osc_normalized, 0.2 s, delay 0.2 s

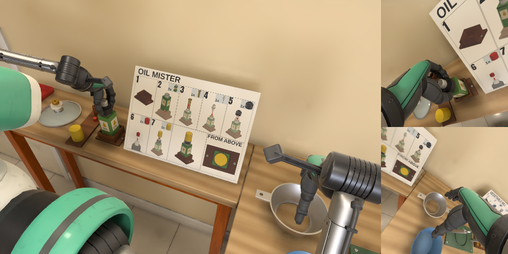R 353 -510 246, 0 0 -100, 100 0 0, 96, tips 15 -12 123, 21 106 124, 4 106 125, -13 107 122, -28 104 102. L 494 138 143, -1 1 -100, -99 -16 1, 37, tips 15 -16 125, 24 -68 126, 6 -68 126, -10 -40 61, -21 -40 55. Base. Camera -27 -414 705, 67 30 -68, 43 -90 3

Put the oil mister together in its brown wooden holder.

[0.000, 0.000, 0.000, 0.000, 0.000, 0.000, -1.00, 0.000, 0.000, 0.000, 0.000, 0.000, 0.000, 0.000, 0.000, 0.000, 0.000, 0.000, 0.000, 0.000, 0.000, 0.000, -0.004, -0.010, -0.011, -0.004, 0.012, -0.476, 0.54, 0.000, 0.000, 0.000, 0.000, 0.000, 0.000, 0.000, 0.000, 0.000, 0.000, -0.003, -0.008, -0.002, -0.007, -0.012, 0.000, 0.000, 0.000]
